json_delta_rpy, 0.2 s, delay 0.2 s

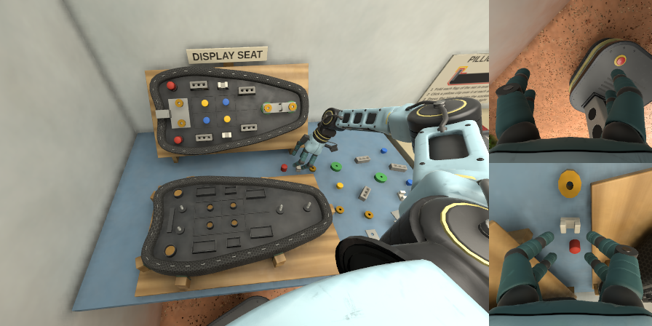R 477 -487 841, 19 28 -94, -82 57 0, 45, tips 19 -31 131, 19 30 131, -19 30 131, -19 -30 131. L 64 318 485, 0 0 -100, 48 -88 0, 112, tips 19 66 131, 19 -66 131, -19 -66 131, -19 66 131. Base. Head -29 50. Camera 119 -38 1452, 56 -31 -77, -48 -88 0

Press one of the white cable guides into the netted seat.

{"right": {"position": {"x": 2.3, "y": 3.2, "z": -10.0}, "rotation": {"roll": -0.1, "pitch": -0.3, "yaw": -0.3}}}
